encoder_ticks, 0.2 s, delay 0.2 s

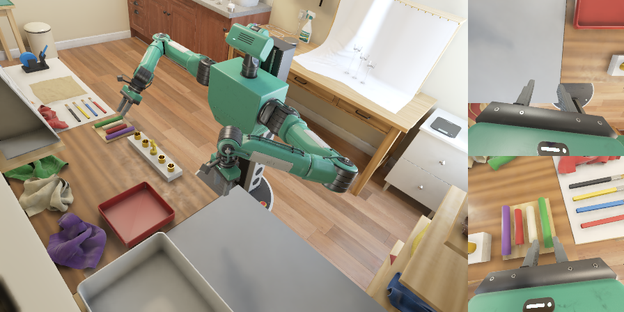R joints 99 92 -102 137 -123 62 -126, 487 -402 852, 64 0 -77, -1 -100 -1, 29. L joints 114 63 -95 112 106 -100 40, 503 332 973, 1 0 -100, -17 -99 0, 48. Torso joints 468. Base. Camera 1012 760 1727, -58 -46 -67, -71 69 14
3177,3094,888,3607,646,2750,615,29,3348,2767,962,3326,3255,906,2507,48,468,0,0,2048

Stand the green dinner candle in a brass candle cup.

3168,3095,883,3604,632,2736,612,29,3348,2767,962,3326,3255,906,2507,48,468,0,0,2048
